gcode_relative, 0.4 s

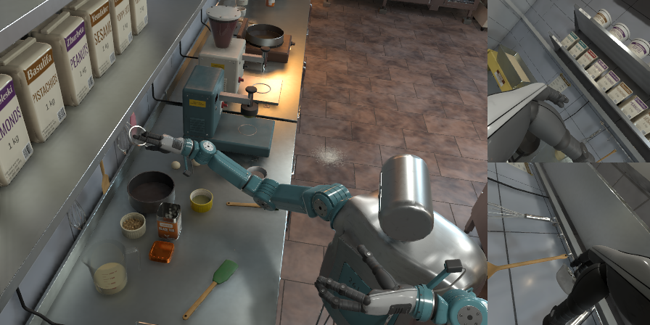R 409 -824 299, 67 -74 -12, 49 31 81, 78, tips 15 -11 123, 16 105 124, 4 60 107. L 396 47 562, 7 -100 1, -99 -7 7, 96, tips 15 12 123, 21 -106 124, 4 -106 125. Camera 891 322 1227, -49 -60 -63, -81 59 7

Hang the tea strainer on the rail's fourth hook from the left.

T1 G91 G1 X3.4 Y-4.7 Z16.1 A-0.4 B0.6 C0.2 S62.1
T1 M100 (thumb) 0.1 -1.0 0.5
T1 M100 (index) -0.2 -3.9 1.6
T1 M100 (middle) 0.5 -0.4 4.4
